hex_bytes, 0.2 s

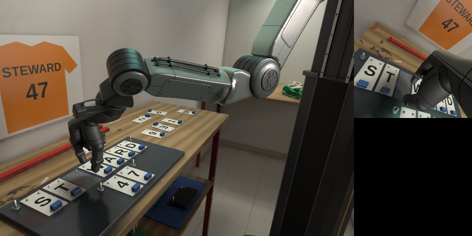R -197 306 521, 0 100 0, -78 0 63, 17, tips 20 31 149, 20 82 150, 8 52 89, -14 48 79. Base. Camera 381, 2 33 94, 100 -6 0

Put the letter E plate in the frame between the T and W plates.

57191D7FE802815A2BD90800800800800800800800800800800800800800800800
